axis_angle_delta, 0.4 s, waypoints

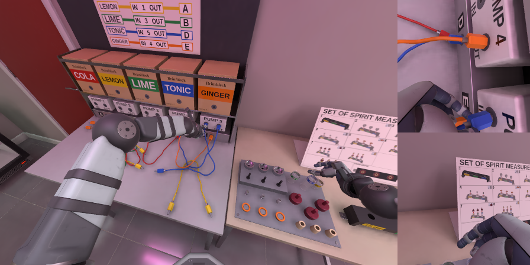R 407 -413 192, 52 37 -77, 57 -82 0, 17, tips 13 19 105, 13 59 105, 6 36 62, -8 34 56. L 690 -29 129, 69 -67 -27, -14 -48 86, 4, tips 9 -28 103, 13 -53 106, 5 -37 60, -8 -34 53. Base. Head 0 45. Camera 132 0 649, 71 0 -71, 0 -100 0

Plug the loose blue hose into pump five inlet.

right position: 0.2 -0.1 -0.1; rotation: 0.61 0.78 0.13 0.1; gripper: 1.7; thumb: 0.0 0.0 0.0; index: 0.0 0.0 0.0; middle: 0.0 0.0 -0.1; ring: 0.0 0.0 0.0
left position: 1.1 -0.6 0.7; rotation: -0.52 -0.82 0.23 0.6; gripper: 0.0; thumb: 0.5 -0.8 -0.2; index: 0.3 1.6 -0.5; middle: 0.0 0.0 0.0; ring: 0.0 -0.1 -0.1
base: 0.0 0.0 0.0
